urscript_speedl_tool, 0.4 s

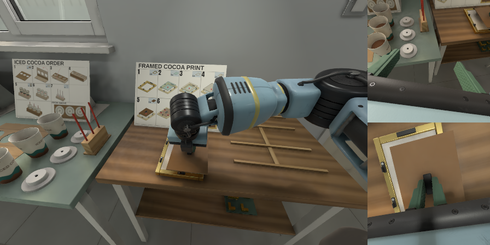R 22 368 358, 9 93 37, 99 -3 -15, 15. L -418 232 98, 22 56 80, 91 18 -37, 110. Base. Camera 430, 0 58 81, 100 0 0

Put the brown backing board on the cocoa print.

speedl(in_tool([-0.005, -0.016, 0.005, 0.00, -0.02, -0.02]), a=5) # right
rq_move(255) # right
speedl(in_tool([0.000, 0.000, 0.000, 0.00, 0.00, 0.00]), a=5) # left
rq_move(0) # left
set_base([0.000, 0.000, 0.000])
